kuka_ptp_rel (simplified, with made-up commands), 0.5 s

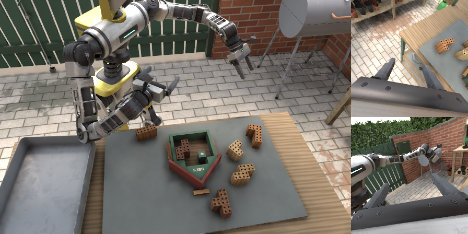R joints 24 29 0 119 -63 83 -39, 351 -102 311, -9 99 -7, 100 8 -2, 110. L joints 61 54 -55 102 -127 69 35, 580 263 176, 65 -9 -75, -14 -99 0, 72. Torso joints 448. Base. Camera 762 -678 916, -33 55 -77, 84 53 2

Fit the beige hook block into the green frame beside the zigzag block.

SET_base({forward 0.0, left 0.0, turn_left -1.94})
